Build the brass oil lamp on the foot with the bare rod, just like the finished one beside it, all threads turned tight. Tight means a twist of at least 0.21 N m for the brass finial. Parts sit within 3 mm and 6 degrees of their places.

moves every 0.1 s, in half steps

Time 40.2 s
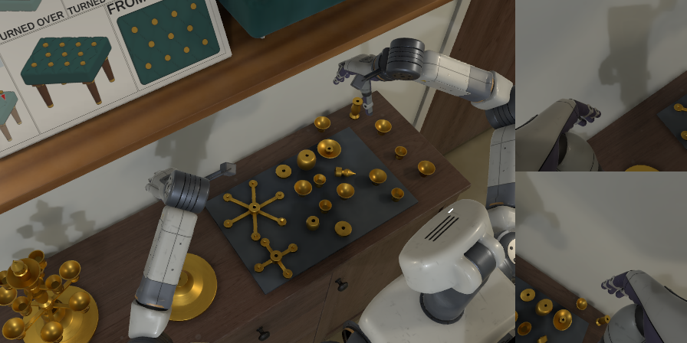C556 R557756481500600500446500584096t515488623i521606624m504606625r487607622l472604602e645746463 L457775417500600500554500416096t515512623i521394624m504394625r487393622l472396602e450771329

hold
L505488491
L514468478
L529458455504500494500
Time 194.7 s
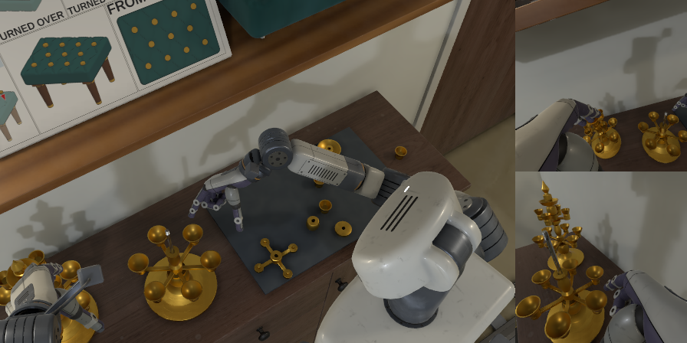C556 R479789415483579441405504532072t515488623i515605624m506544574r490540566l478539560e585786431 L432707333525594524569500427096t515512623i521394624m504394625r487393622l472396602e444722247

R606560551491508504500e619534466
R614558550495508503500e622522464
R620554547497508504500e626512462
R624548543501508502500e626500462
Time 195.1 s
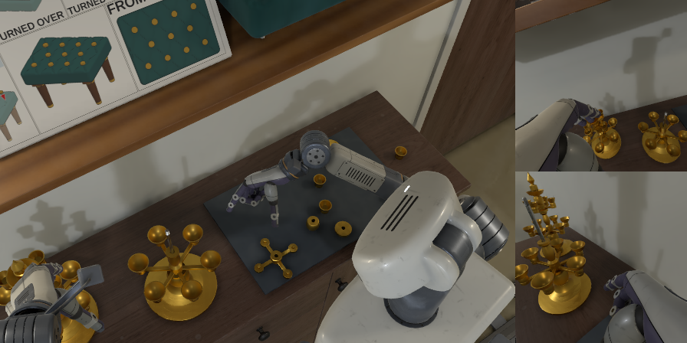C556 R501801424478576439407503538072t515488623i515605624m506544574r490540566l478539560e609791424 L432707333525594524569500427096t515512623i521394624m504394625r487393622l472396602e444721246

R626542537504506500500e623488461
R626536533508504498500e618476464
R619526525510502497500e609466468
R611518520512500497500
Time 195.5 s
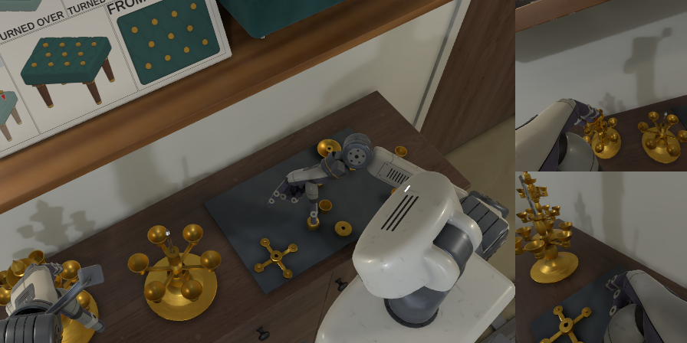C556 R525808431476579443409501541072t515488623i515605624m506544574r490540566l478539560e633787416 L432707333525594524569500427096t515512623i521394624m504394625r487393622l472396602e444721247

R603510515513498496500
R591504510513494496500
R580498506513492496500e569446487
R568494503513492494500e558444492
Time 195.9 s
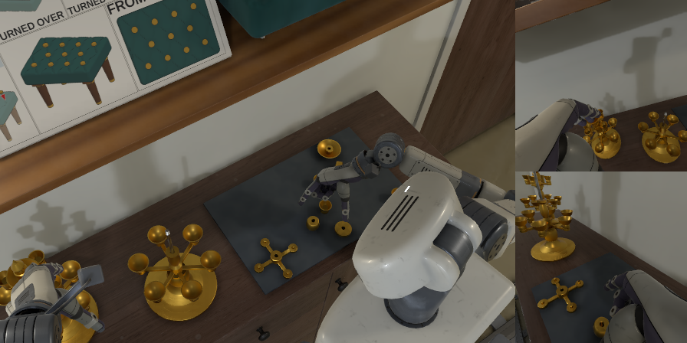C556 R544809434479584450408500539072t515488623i515605624m506544574r490540566l478539560e649778412 L432707333525594524569500427096t515512623i521394624m504394625r487393622l472396602e444722247

R557492499513492494500e551444496
R547490497511490495500e539454497
R538490495509490496500e531460501
R528492498507492497500e525466501
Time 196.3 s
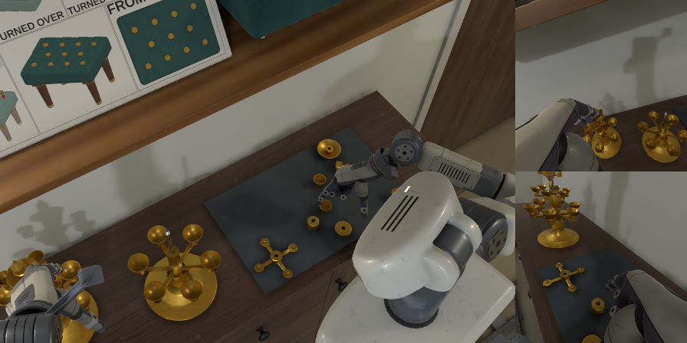C556 R554807434485588456406500533072t515488623i515605624m506544574r490540566l478539560e658768411 L432707333525594524569500427096t515512623i521394624m504394625r487393622l472396602e444722247

R521494497506494499500e518472500
R514496498504494498500e512480501
Re505488502
R503498501
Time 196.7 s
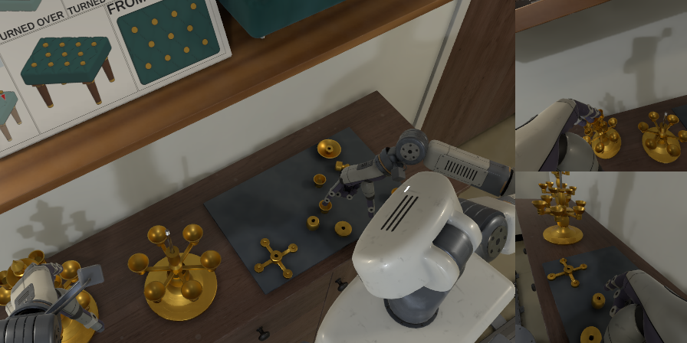C556 R557806433487590458404500529072t515488623i515605624m506544574r490540566l478539560e660764411 L432707333525594524569500427096t515512623i521394624m504394625r487393622l472396602e444721247

hold
R500500500
hold
hold
R500504500t501511502i500491502
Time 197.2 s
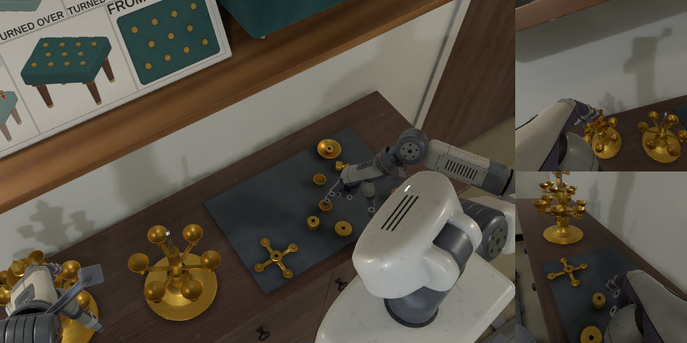C556 R558806433487590458404500529071t515488623i515605624m506544574r490540566l478539560e660764411 L432707333525594524569500427096t515512623i521394624m504394625r487393622l472396602e444721246

R500510500t501517502i500482502
R500520500t500515501
R500528500t500510500i500488500
R500534500501500502500t500508500i500497500
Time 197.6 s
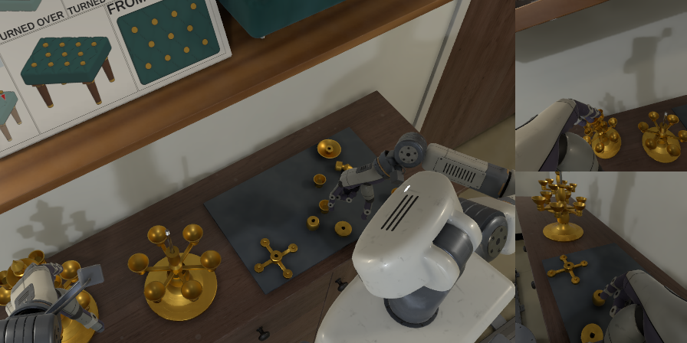C556 R558811433487590458404500529044t515506625i515586626m506544574r490540566l478539560e660765411 L432707333525594524569500427096t515512623i521394624m504394625r487393622l472396602e444721246

R500536500t500506500i500496500
R500538500t500507500i500494500m500500499r500500499l501500499
R500538500t500502500i500497500m501500500r500499500l501500500
R500536500t500508499i500491499m500500499r500500499l500501499
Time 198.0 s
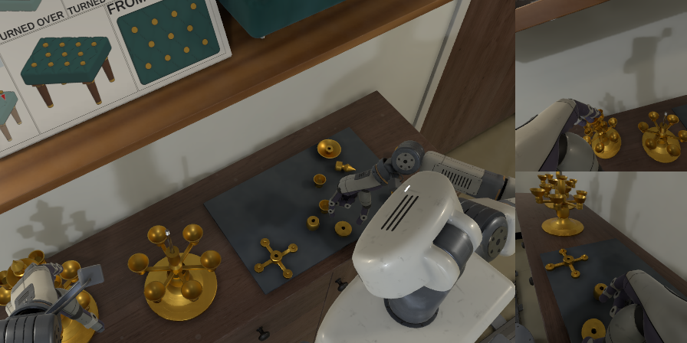C556 R558818433487590458404500529035t515512625i515581626m506544574r490540566l479539559e659768409 L432707333525594524569500427096t515512623i521394624m504394625r487393622l472396602e444721246

R500534500t500499500i500501500m500500501r500500501l500501500
R500524500
R500516500l500500501
R500508500i500502500
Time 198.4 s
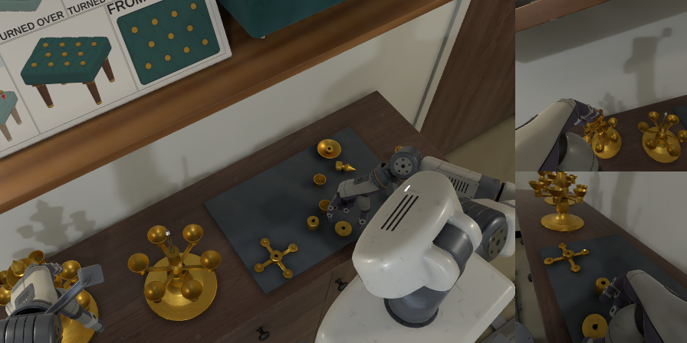C556 R558822433487590458404500529036t515512625i515582626m506544575r490540567l478539560e658770408 L432707333525594524569500427096t515512623i521394624m504394625r487393622l472396602e444721246

hold
R500500500r500500499
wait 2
R501512502
R501524502
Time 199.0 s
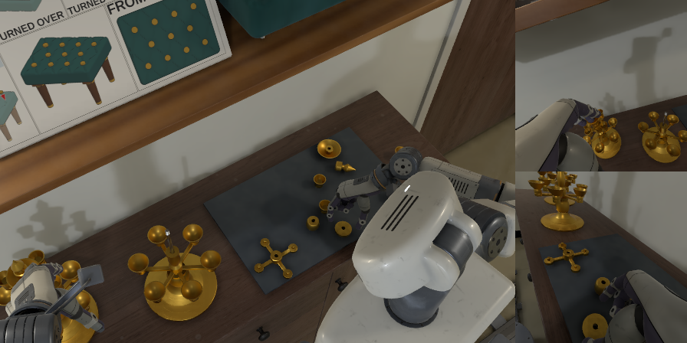C556 R558823433487590458404500529037t515511625i515583626m506544575r490540566l478539560e658771408 L432707333525594524569500427096t515512623i521394624m504394625r487393622l472396602e444721246

R501532502
R500530500
R501528502
R500526500
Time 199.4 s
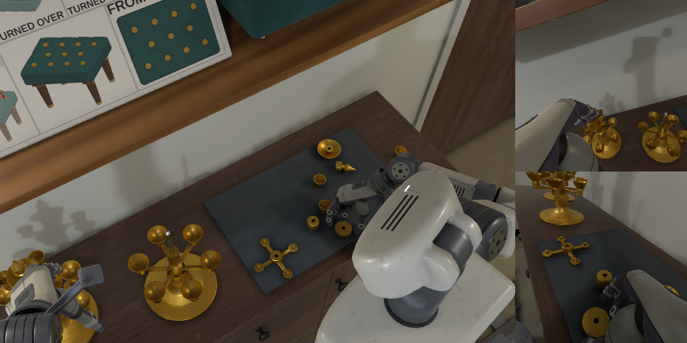C556 R558829433487590458404500529037t515511625i515583626m506544575r490540566l478539560e656773406 L432707333525594524569500427096t515512623i521394624m504394625r487393622l472396602e444721246

R500518500
R500512500
hold
Rt499500500
Rt498500500
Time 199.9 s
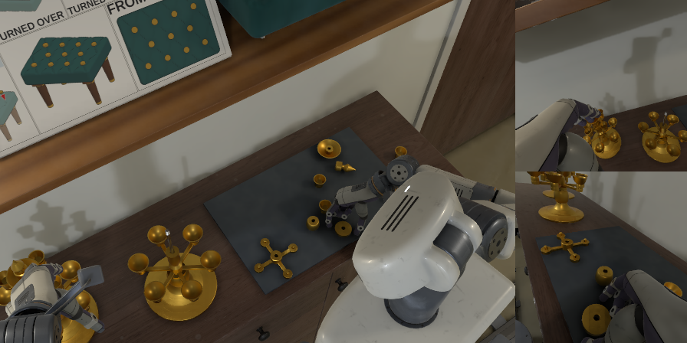C556 R558831434487590458404500529037t517511625i515583626m506544575r490540566l478539560e655774406 L432707333525594524569500427096t515512623i521394624m504394625r487393622l472396602e444721246

Rt498504500i500495500
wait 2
Ri500495500
Ri500495500
Ri500495500
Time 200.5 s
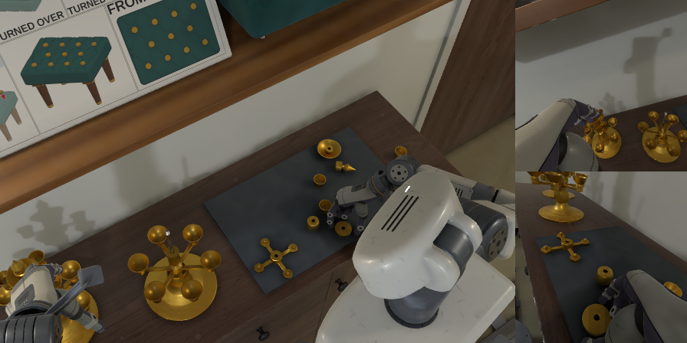C556 R558831434487590458404500529034t516511625i516576626m506544575r490540566l478539560e656774406 L432707333525594524569500427096t515512623i521394624m504394625r487393622l472396602e444721246

Rt499499500i500495500
Ri500494500
hold
Ri500494500
Ri500493499
Ri499493499
Rt499503499i500496499
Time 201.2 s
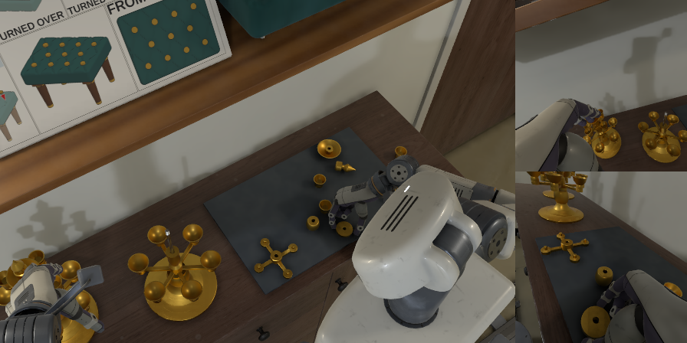C556 R558831434487590458404500529031t516510625i515569625m506544575r490540566l478539560e655774406 L432707333525594524569500427096t515512623i521394624m504394625r487393622l472396602e444721246

Rt499508499i500494498m500500498r500500499l501500499
Rt499514498i501489497m500500497r500500497l501500497
Rt499514499i501488497m500500497
R499502498t499514499m500500497r500500497l501500497
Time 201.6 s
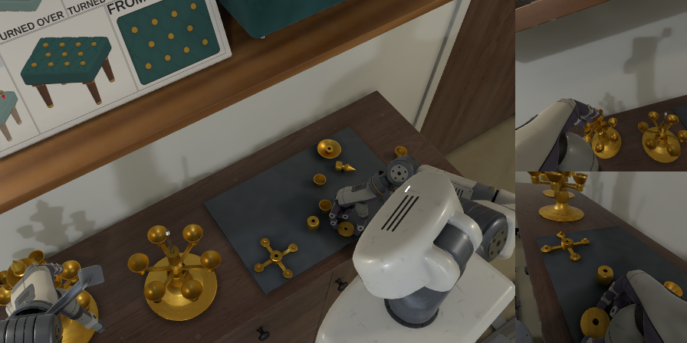C556 R558832434487590458404500529027t517512624i515566624m506544572r490540564l479539557e656774406 L432707333525594524569500427096t515512623i521394624m504394625r487393622l472396602e444721246

R499494498t499514499i502489498m500500497r500500497l501500498
R499480498t499515498m500500497l500500498
R495460498t500512499i501490498m500500497r500500497l500500498
R485442496t501507499i500493498m500500497l500500498
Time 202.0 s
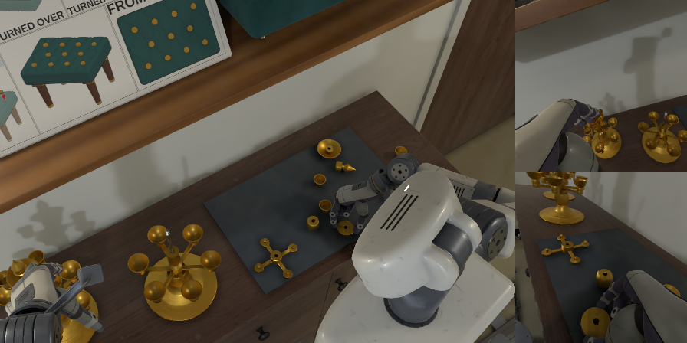C556 R557828433487590458404500529026t515514624i516567625m506544568r490540561l479540555e656773407 L432707333525594524569500427096t515512623i521394624m504394625r487393622l472396602e444721246

R461434488500498500500t501506499m500500497r500501498l500501498
R438436481t501507500i501491498m500500497
R417438475500496500500t501510499r500501498l500501498
R409440472500496500500t502511499i502490497m500501498
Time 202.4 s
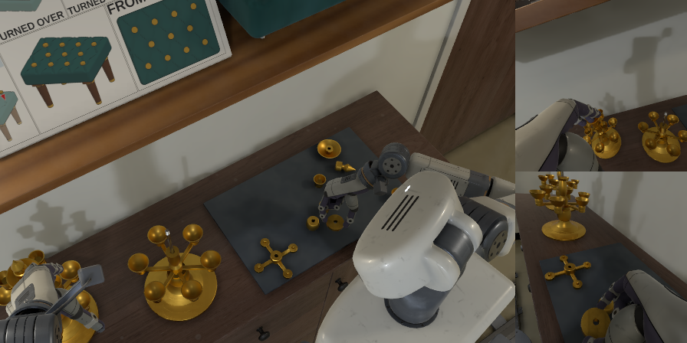C556 R547816430488590458404500528027t515513624i515566625m506544565r490541558l479541553e652773414 L432707333525594524569500427096t515512623i521394624m504394625r487393622l472396602e444721247

R407440471500494500500t501513499i502489497m500501498r500501498
R407440471t501514499i502487497l500501499
R406438470498496501500r499501499
R406440470498496501500r499501499
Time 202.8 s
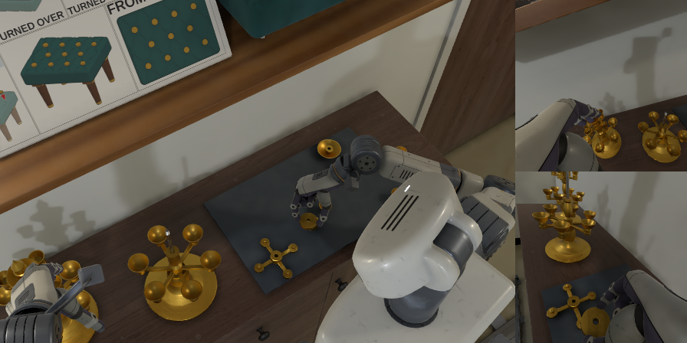C556 R529804424489590458403500525027t516514625i515566625m506545563r490541556l478542551e636780423 L432707333525594523569500427096t515512623i521394624m504394625r487393622l472396602e444721247

R406440470500494500500t501513498i502487496r499502499
R404440470
R404440470501496502500e374522529
R407440471501496502500e375512522
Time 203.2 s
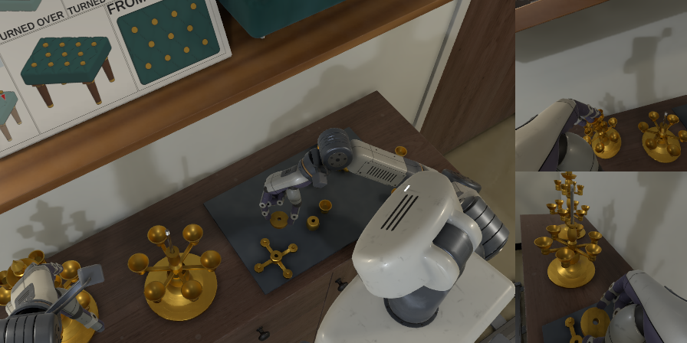C556 R510793418490590457402500522027t516513624i515566625m506545563r490543556l478542551e613785430 L432707333525594523569500427096t515512623i521394624m504394625r487393622l472396602e444721247

R407440471500496500500
R406438470500496500500
R408442469500496500500
R406440470501496502500
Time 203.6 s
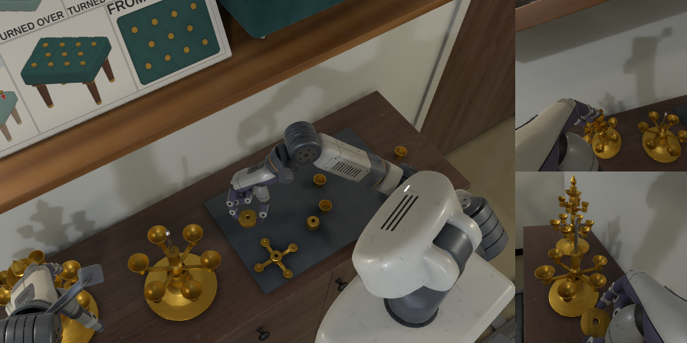C556 R492781413492590457402500519027t516513624i515566625m506545563r490543556l478542551e588783434 L432707333525594523569500427096t515512623i521394624m504394625r487393622l472396602e444721247

R407440471501496502500
R407440471500496500500
R407440471500496500500
R406440470500496500500e401442501
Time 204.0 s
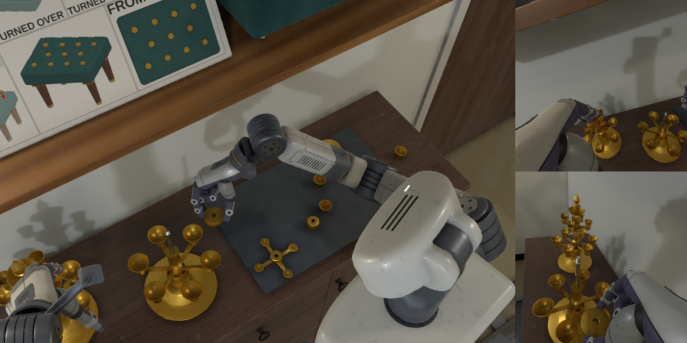C556 R473769407493590457401500516027t516513624i515566625m506545563r490543556l478542551e566776434 L432707333525594523569500427096t515512623i521394624m504394625r487393622l472396602e444721247

R411442472501496502500e421422516
R417446475501496502500e433416518
R439460483e450438506
R459474489
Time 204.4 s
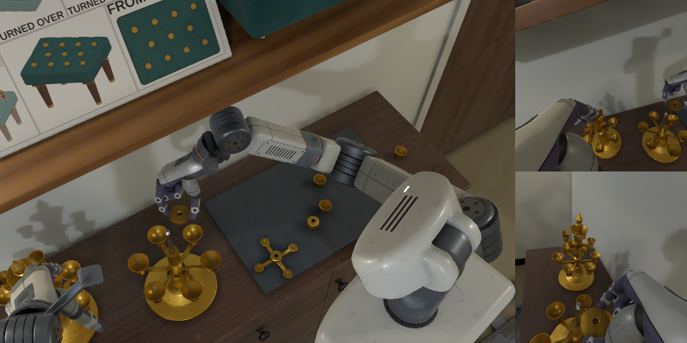C556 R457759402495590457401500513027t516513624i515566625m506545563r490543556l478542551e552761436 L432707333525594524569500427096t515512623i521394624m504394625r487393622l472396602e443722247

R481488493
hold
hold
hold
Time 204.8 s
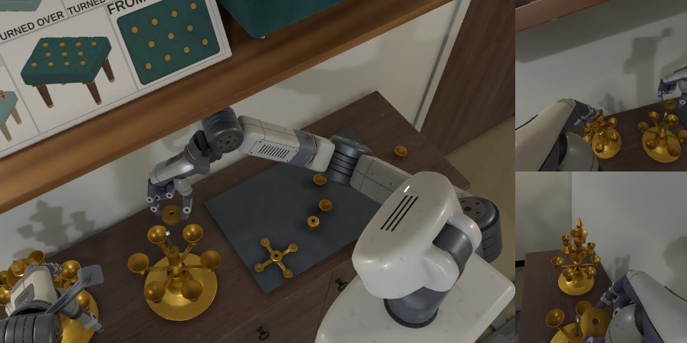C556 R455758401494590457401500513027t516513624i515566625m506545563r490543556l478542551e549760435 L432707333525594524569500427096t515512623i521394624m504394625r487393622l472396602e444721247

hold
R500498496
R497498488500498500500
R494500478
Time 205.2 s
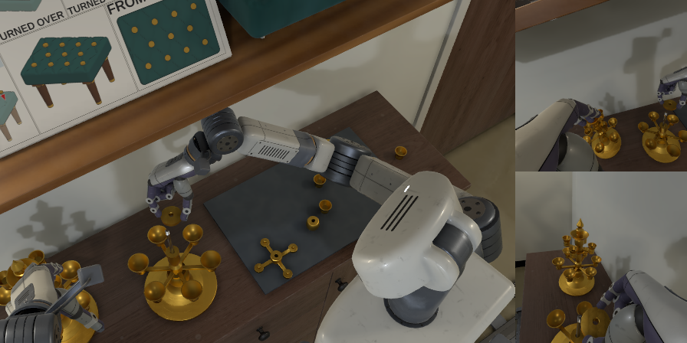C556 R454758400494590457401500513027t516513624i515566625m506545563r490543556l478542551e549760435 L432707333525594524569500427096t515512623i521394624m504394625r487393622l472396602e444721247

R491500471
R490502469
R491504471
R496510482
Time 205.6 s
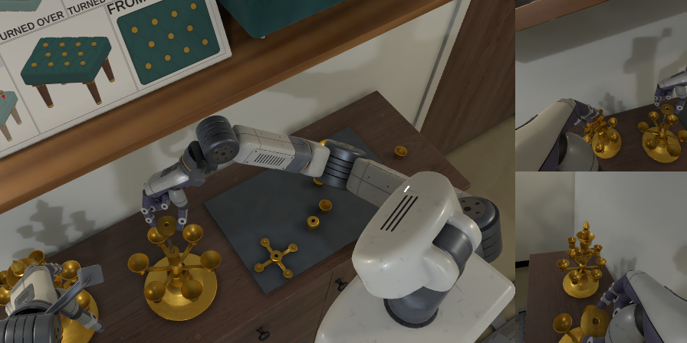C556 R452758394494590457401500512027t516513624i515566625m506545563r490543556l478542551e546760433 L432707333525594524569500427096t515512623i521394624m504394625r487393622l472396602e444721247

R498514492
R500514500
R500512500
R500508500
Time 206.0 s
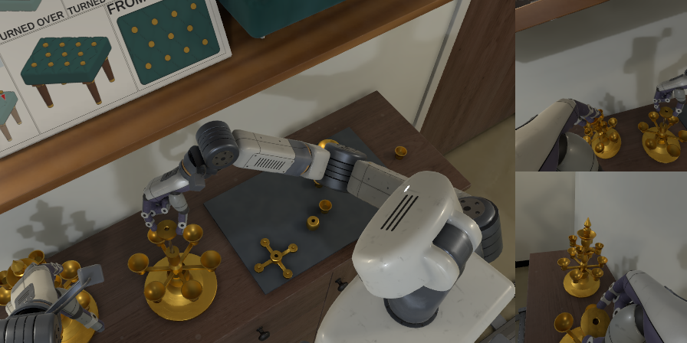C556 R452761394494590457401500512027t516513624i515566625m506545563r490543556l478542551e547762432 L432707333525594524569500427096t515512623i521394624m504394625r487393622l472396602e444721247

R500506500
hold
hold
hold
R500510500
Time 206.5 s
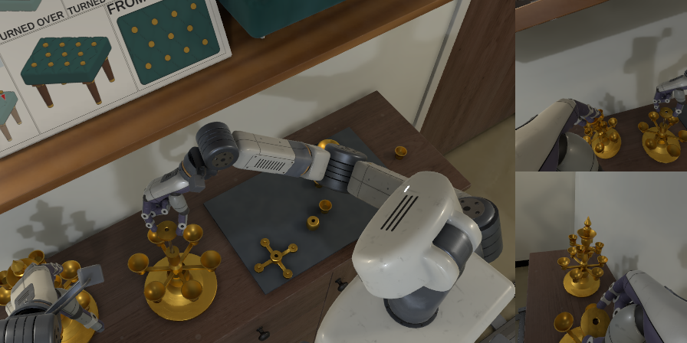C556 R452762394494590457401500512027t516513624i515566625m506545563r490543556l478542551e547762432 L432707333525594524569500427096t515512623i521394624m504394625r487393622l472396602e444721247

R500522500
R500544500
R500560500
R500576500
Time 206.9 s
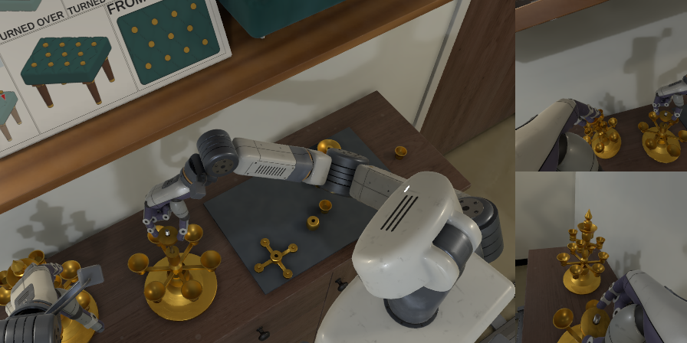C556 R452769394495590457401500512027t516513624i515566625m506545563r490543556l478542551e549766431 L432707333525594524569500427096t515512623i521394624m504394625r487393622l472396602e444721247

R500578500
R502566499
R502548499
R500526500
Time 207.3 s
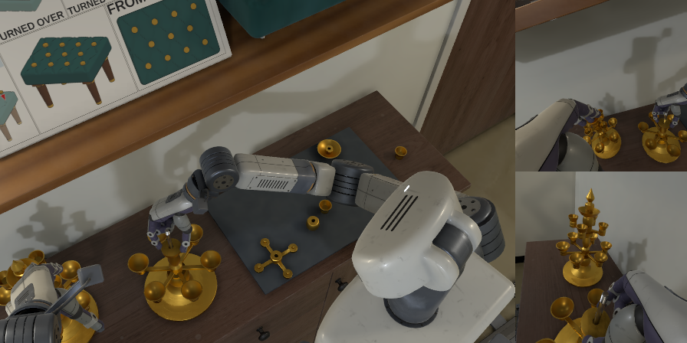C556 R452782394494590457401500512027t516513624i515566625m506545563r490543556l478542551e553773429 L432707333525594524569500427096t515512623i521394624m504394625r487393622l472396602e444721247

R500514500
R500504500
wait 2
R500502500t501507500i501494499
Rt499500500i500499500
Rt500498500i500502500
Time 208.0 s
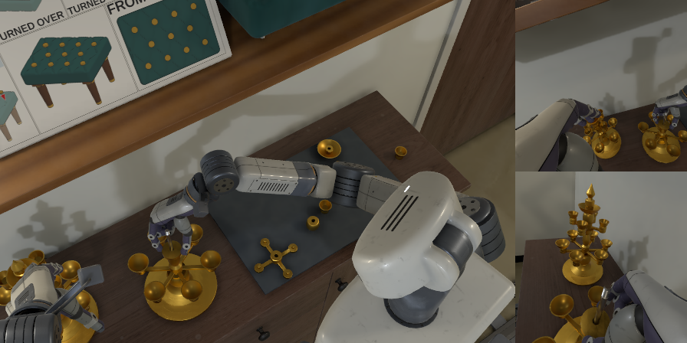C556 R452784394494590457401500512029t516512625i515567625m506545563r490543556l478542551e554774429 L432707333525594524569500427096t515512623i521394624m504394625r487393622l472396602e444721247

Rt500496500i500504500
Rt500491500i500516500m500499503r500499502l500499501
Rt499488500i500521500m500500506r501497503l500500503
Rt499495500i500516500m500500506r500499505l500499504
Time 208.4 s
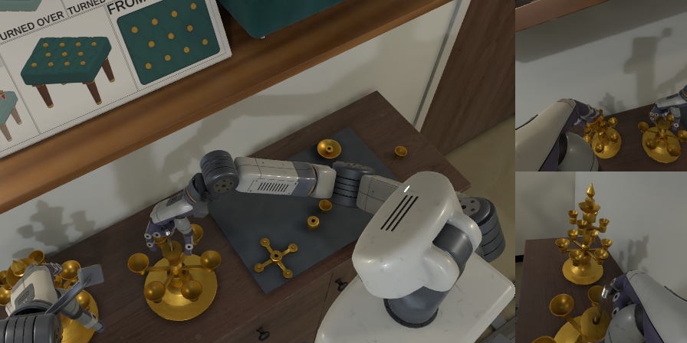C556 R452784394494590457401500512047t516502625i515584626m506544567r490541558l478541553e554774429 L432707333525594524569500427096t515512623i521394624m504394625r487393622l472396602e444721247

Rt499502500i500506500m500500506r500499503l501497504
R500494504m500499505r500501505l501498505
R502486513m500499504r500499505
R508480525m500500503r500499505
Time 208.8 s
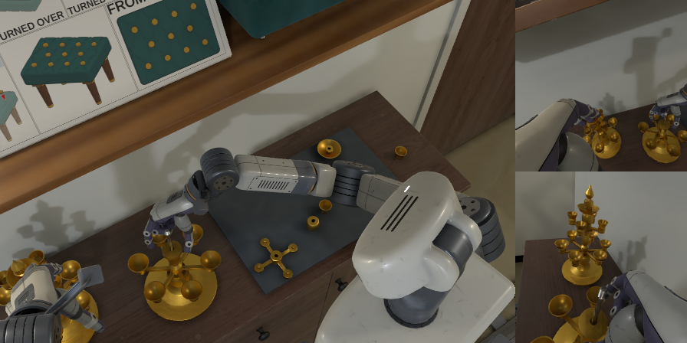C556 R453783395494590457401500512044t515506625i515587626m506543573r490541564l478539558e554773429 L432707333525594524569500427096t515512623i521394624m504394625r487393622l472396602e444721247

R520476537l500500502
R541494540t500510500i500489500
R571524533500496500500
R593554524t500510500
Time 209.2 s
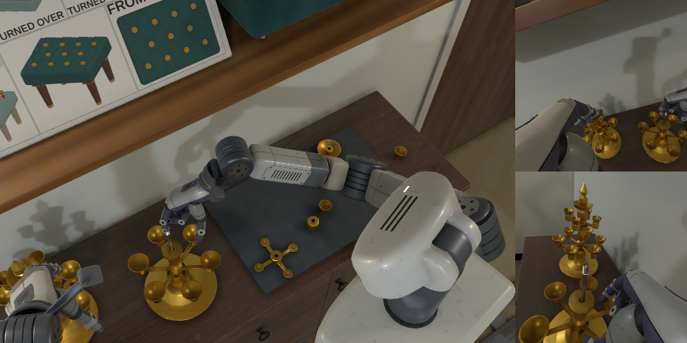C556 R462784402495590457401500511031t515514625i515577626m506544574r490540566l478539560e561774433 L432707333525594524569500427096t515512623i521394624m504394625r487393622l472396602e444721247

R603564520498494501500t500502500
R604566519t500502500
R603566520500494500500t500499500i500498500
R603566520499494498500t500504499i500493499m500500499r500500499l501500499
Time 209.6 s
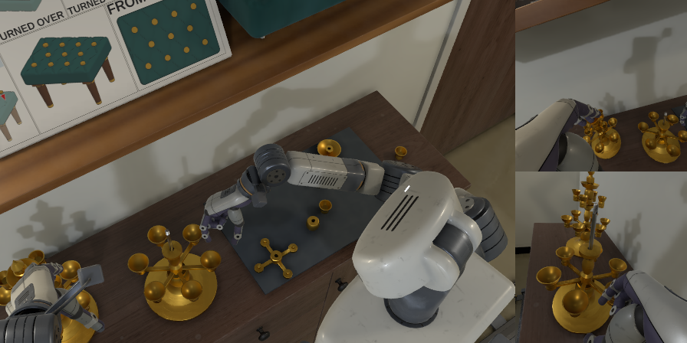C556 R483797406495590457400499508028t515516625i515575626m506544574r490540566l478539560e583781435 L432707333525594524569500427096t515512623i521394624m504394625r487393622l472396602e444721247

R601566521t500501500i499500500m499500500r500501500l501500500
R601564521499496498500t500501500i500502500m500500501r500501500
R603564522500496500500m500500501r500500501
R596566521500494500500
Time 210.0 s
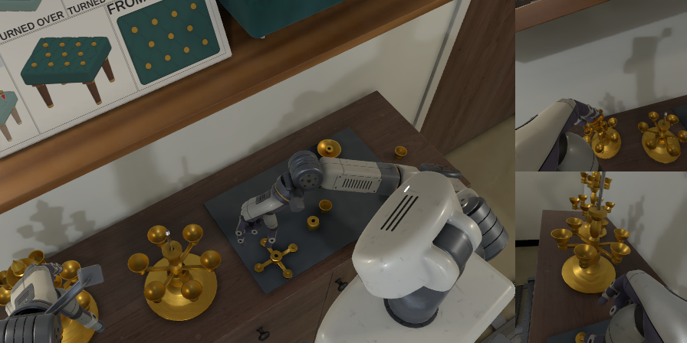C556 R503809410497590456400499506027t515518625i515576626m506544575r490540566l479539560e606783434 L432707333525594524569500427096t515512623i521394624m504394625r487393622l472396602e444721247

R586568517
R561562513499496498500
R534556506r500500499
R510538502
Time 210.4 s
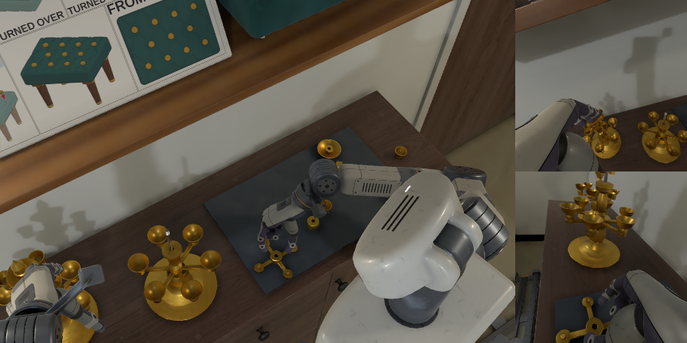C556 R513821412498590456400500503027t515518625i515576626m506544575r490540566l479539560e620781431 L432707333525594524569500427096t515512623i521394624m504394625r487393622l472396602e444721247

R500522500
R498506501
hold
hold
hold
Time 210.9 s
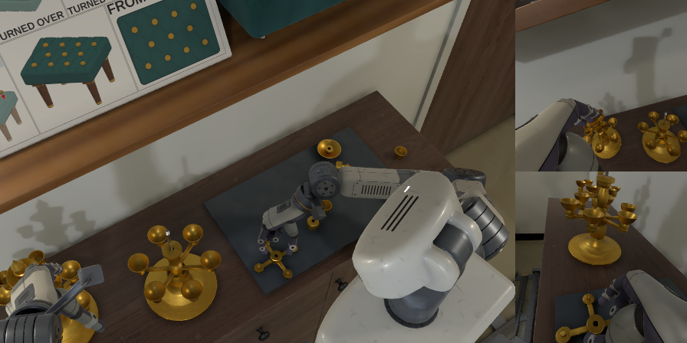C556 R513822412499590456400500503027t515518625i515576626m506544575r490540566l479539560e620782431 L432707333525594524569500427096t515512623i521394624m504394625r487393622l472396602e444721247

R498510501
R498522501500502500500
R498532501
R501534502
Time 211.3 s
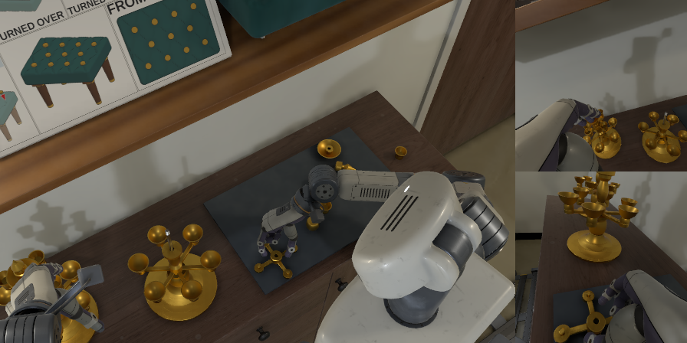C556 R513827412498590456400500504027t515518625i515576626m506544575r490540566l479539560e620783430 L432707333525594524569500427096t515512623i521394624m504394625r487393622l472396602e444721247

R500530500
R500526500
R500518500
R500512500
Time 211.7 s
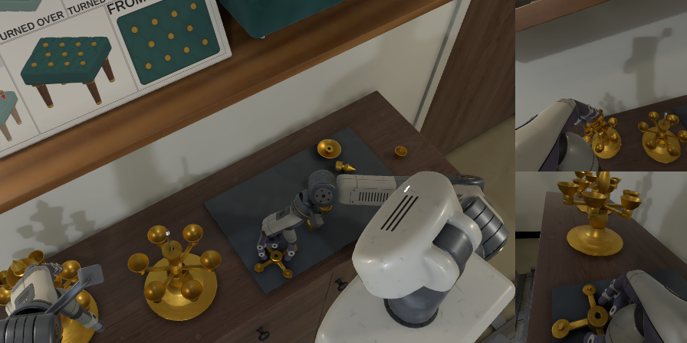C556 R513831412498590456400500504027t515517625i515576626m506544575r490540566l479539560e620784428 L432707333525594524569500427096t515512623i521394624m504394625r487393622l472396602e444721247

R500506500
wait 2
Rt499505500i499495500
hold
Ri500495500
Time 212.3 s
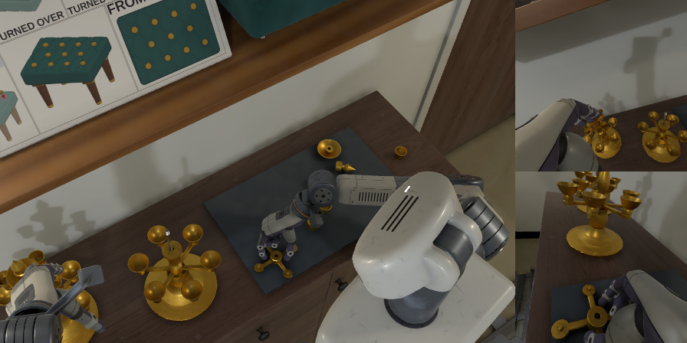C556 R513831412498590456400500504024t516520625i515574626m506544575r490540566l479539560e619784428 L432707333525594524569500427096t515512623i521394624m504394625r487393622l472396602e444721247

Rt499505500i500494500
Rt499505500i500493500
Rt499505500i500494500
Rt499506499i500493499
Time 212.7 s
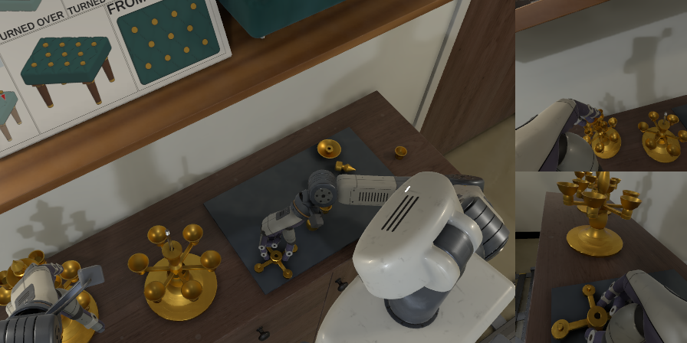C556 R513831412498590456400500504018t516523625i515568626m506544575r490540566l479539560e620784428 L432707333525594524569500427096t515512623i521394624m504394625r487393622l472396602e444721247

Rt499506499i500492499
Ri500493500
Rt500507498i501493498m500500499
Rt501520494i503481493m500500497r500500498l500500498
